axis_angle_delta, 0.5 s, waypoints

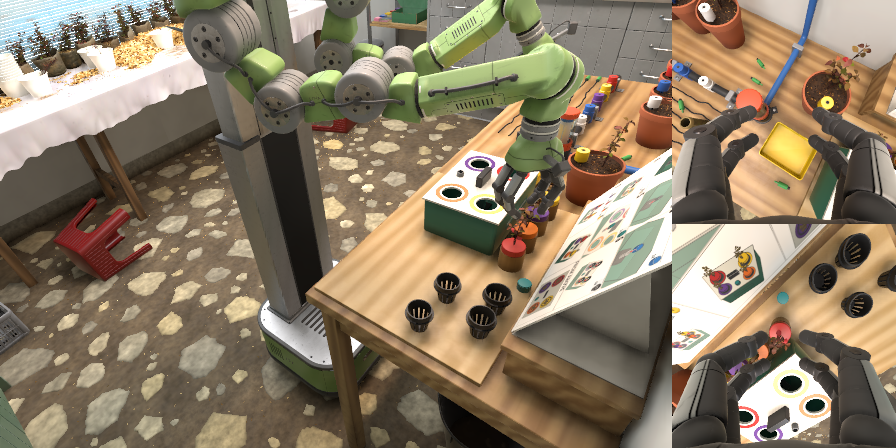R 633 3 191, 3 -4 -100, -64 -76 1, 34, tips 18 -25 147, 18 25 147, -18 26 147, -18 -25 147. L 548 427 253, 49 24 -84, 44 -90 1, 61, tips 19 39 147, 18 -39 147, -18 -39 147, -18 39 147. Base. Camera 803 -691 707, -55 55 -63, 77 63 -11

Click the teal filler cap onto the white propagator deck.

right position: 2.8 -2.7 -8.1; rotation: -0.03 -0.10 0.99 10.0; gripper: 3.4; thumb: 0.0 0.0 0.0; index: 0.0 0.0 0.0; middle: 0.0 0.0 0.0; ring: 0.0 0.0 0.0
left position: 0.0 0.0 0.0; gripper: 6.1; thumb: 0.0 -0.1 0.0; index: 0.0 0.0 0.0; middle: 0.0 0.0 0.0; ring: 0.0 0.1 0.0
base: 0.0 0.0 0.0
